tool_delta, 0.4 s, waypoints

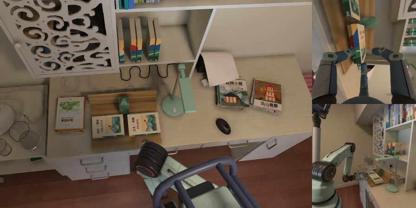R 58 1360 421, -24 17 96, 53 -80 28, 45, tips 0 -31 147, 26 15 146, -26 15 146. Base. Camera 1457, 7 90 43, 100 -8 0

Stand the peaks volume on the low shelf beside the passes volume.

R498499505500499494499t500500500i500500500m500500500 B500500500
